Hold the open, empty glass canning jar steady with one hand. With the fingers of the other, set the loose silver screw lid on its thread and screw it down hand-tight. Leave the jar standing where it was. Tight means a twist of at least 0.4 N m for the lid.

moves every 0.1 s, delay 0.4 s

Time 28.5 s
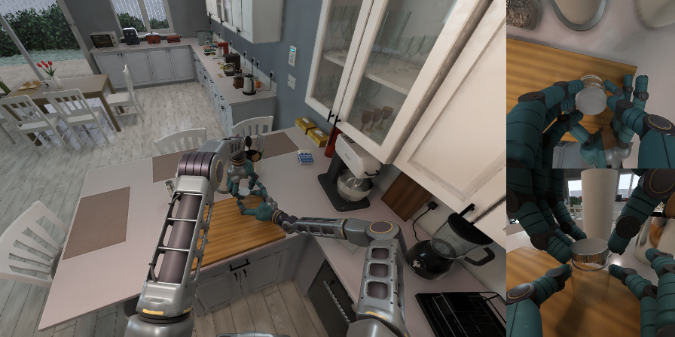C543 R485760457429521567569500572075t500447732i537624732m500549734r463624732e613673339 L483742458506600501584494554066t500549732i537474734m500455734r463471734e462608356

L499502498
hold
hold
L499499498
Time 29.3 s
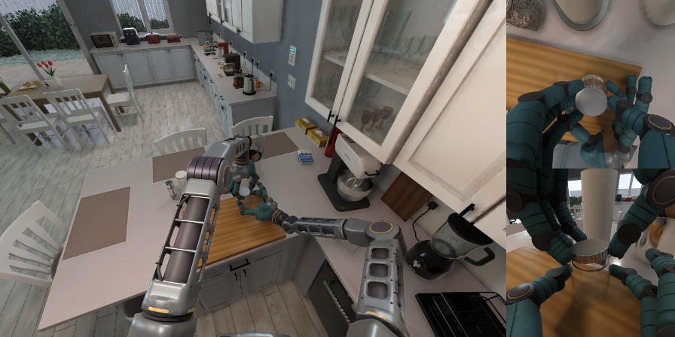C543 R485760457429521567569501572075t500447732i537624732m500550734r463624732e613673339 L483743459502600498584500554066t500549731i537474734m500455734r463471734e465612357

L499489499
R499499499 L499490498
L499492498
L499495498
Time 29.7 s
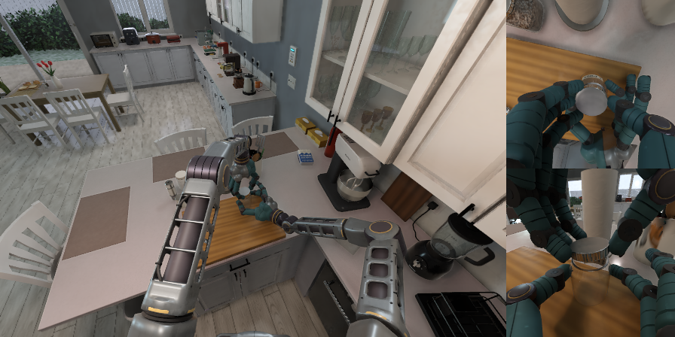C543 R485760457429521567569500572075t500447732i537624732m500549734r463624732e613673339 L483740458501600498584500554066t500549732i537474734m500455734r463471734e465610357

hold
hold
L499498499
L499498499
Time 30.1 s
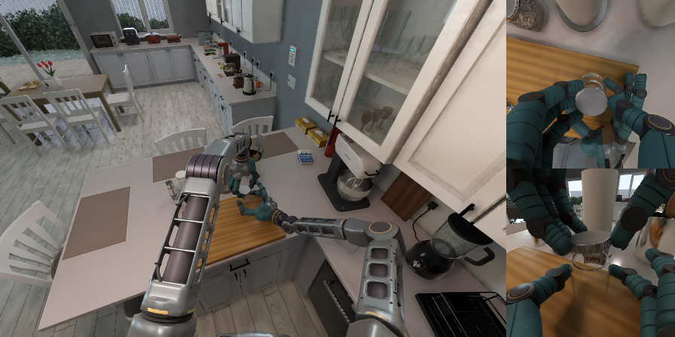C543 R485760457429521567569500572075t500447732i537624732m500549734r463624732e613673339 L483738459501600498584500554066t500549732i537474734m500455734r463471734e465609356

L499501498500500502500
L498504498500500503500
R500499498 L500505498
L499504499
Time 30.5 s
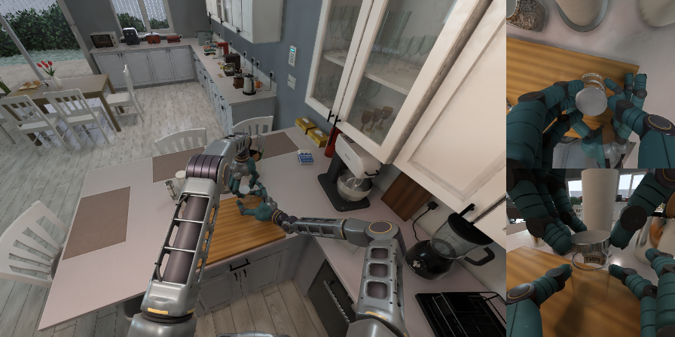C543 R485760457429521567569500572075t500447732i537624732m500549734r463624732e613673339 L483738459501600498584500554066t500549732i537474734m500455734r463471734e465609356

L499503498
R499499499 L499502498
L500501499
L501500500
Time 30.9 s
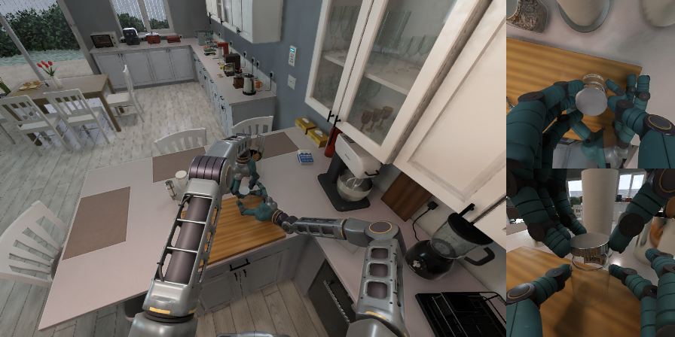C543 R485760457429521567569500572074t500447732i537624732m500549734r463624732e613673339 L483740459499600498584502554066t500549732i537474734m500455734r463471734e467611357

L501500500500500501500
L501500500499500502500
L500501499498500503500
L500502499498500504500
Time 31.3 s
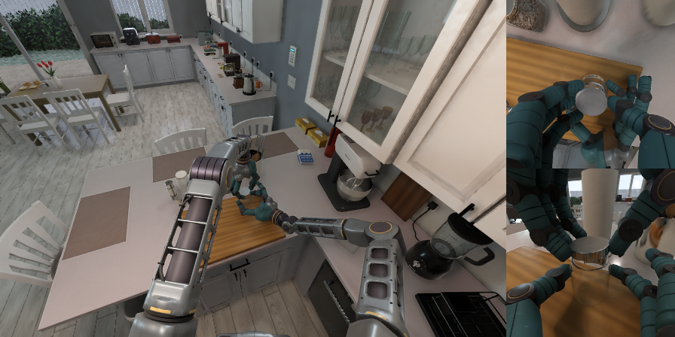C543 R485760457429521568569500572074t500447732i537624732m500549734r463624732e613673339 L483742459499600498584502554066t500549732i537474734m500455734r463471734e467612357

L500502499498500504500
L501502499498500504500
L500501499
hold
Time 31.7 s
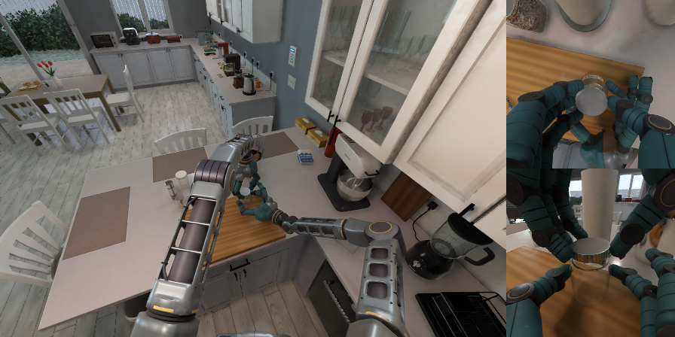C543 R485760457429521567569500572074t500447732i537624732m500549734r463624732e613673339 L483743459494600495584508554066t500549732i537474734m500455734r463471734e470618358

L498499498
hold
hold
hold
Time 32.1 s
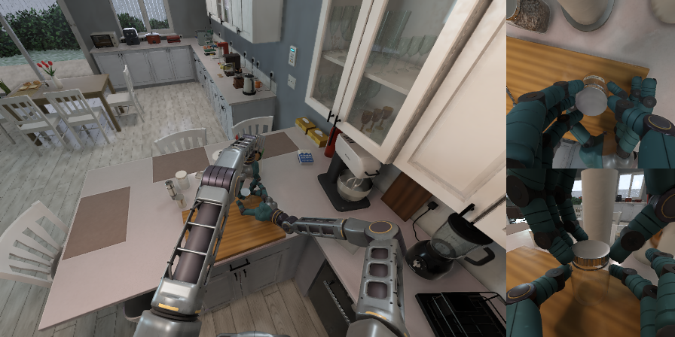C543 R485760457429521568569500572074t500447732i537624732m500549734r463624732e613673339 L483744459491599493584511553066t500549732i537474734m500455734r463471734e472623359

L499498499
hold
L498499498501500499500
L497500498502500497500
L497501498503500496500
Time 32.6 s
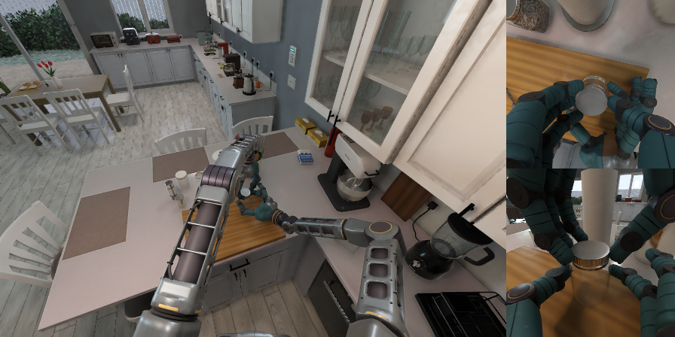C543 R485760457429521568569500572074t500447732i537624732m500549734r463624732e613673339 L484744459491599494584511553066t500549732i537474734m500455734r463471734e472623359

L497503498503500495500
L498503498504500495500
L497504498503500496500
L498502498502500497500
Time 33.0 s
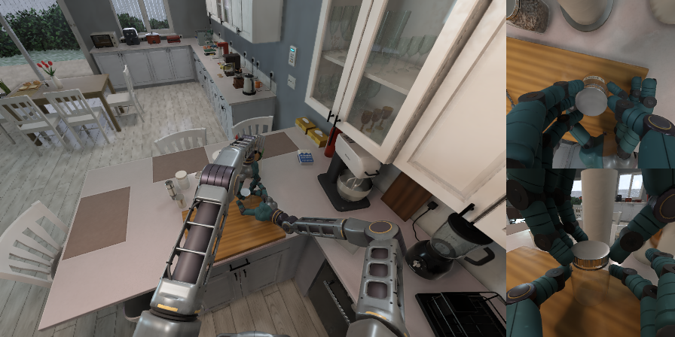C543 R485760457429521568569500572074t500447731i537624732m500550734r463624732e613673339 L483744459493600495584508554066t500549732i537474734m500455734r463471734e470619358

hold
hold
L498501498500501500500t500493499m500505499r500504499
L498501498500509500500t500486498i500506499m500509499r500507498
